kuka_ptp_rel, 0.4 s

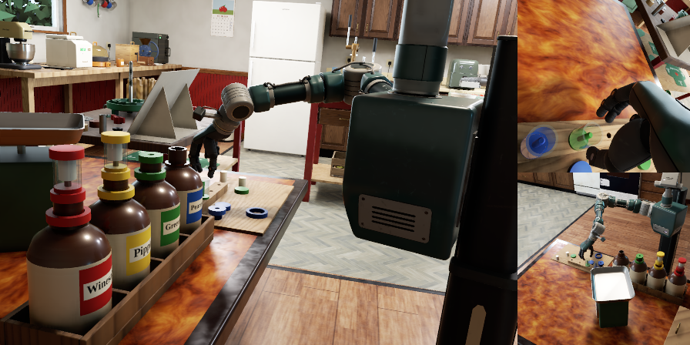R joints 106 53 -114 99 62 -63 73, 620 -241 872, -1 0 -100, 96 -29 -1, 42, tips 15 19 124, 24 76 126, 7 75 125, -10 40 66, -21 39 59. Torso joints 576. Base. Camera -111 764 1202, 47 -84 -25, -86 -50 7

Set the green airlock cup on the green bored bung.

PTP_REL {A1 -3.50, A2 -0.01, A3 -0.44, A4 -0.29, A5 -3.39, A6 2.18, A7 2.19}
GRIP(41.0)
SET_thumb({thumb_x 0.1, thumb_y -1.4, thumb_z 0.0})
SET_index({index_x 0.0, index_y -1.0, index_z 0.0})
SET_middle({middle_x 0.0, middle_y -1.0, middle_z 0.0})
SET_ring({ring_x 0.1, ring_y -0.4, ring_z 1.0})
SET_little({little_x -0.3, little_y 0.0, little_z 1.2})
